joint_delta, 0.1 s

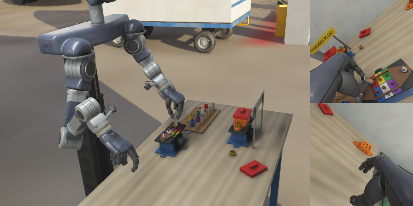R joints 89 25 -51 116 40 -95 -19, 383 -393 1006, 0 0 -100, 100 1 0, 69, tips 15 5 125, 24 88 126, 6 89 126, -10 40 66, -21 39 60. L joints 20 30 -73 121 -2 -109 56, 383 34 1003, 0 0 -100, -100 -1 0, 4, tips 15 -33 124, 16 -59 125, 7 -45 63, -10 -43 56, -22 -42 51. Torso joints 667. Base. Camera 992 -1175 1668, -47 79 -40, 87 48 -7

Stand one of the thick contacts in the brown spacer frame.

R500500500500500500500501t500500500i500500500m500500500r500500500l500500500 L507493492500494505498496t501488496i502512496m500500501r500501500l500500500 B500500500
